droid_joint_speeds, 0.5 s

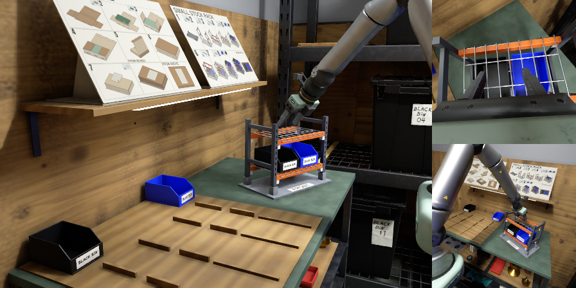R joints 23 21 -4 114 24 7 -21, 575 -259 1086, 57 -26 -78, -45 -89 -4, 68. Torso joints 595. Base. Camera 176 1080 1319, 45 -86 -22, -89 -46 0

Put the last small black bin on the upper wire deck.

[-0.78, -0.21, -0.49, 0.07, 0.10, 0.06, 0.86, 0.73, 0.000, 0.000, 0.000, 0.000]
